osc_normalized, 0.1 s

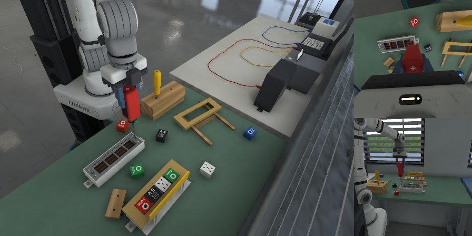R 395 -229 223, 0 1 -100, 29 96 1, 42. Camera 690 -591 631, -25 64 -72, 90 43 7

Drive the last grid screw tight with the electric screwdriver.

[0.000, 0.000, 0.019, 0.000, 0.000, 0.013, 0.42]
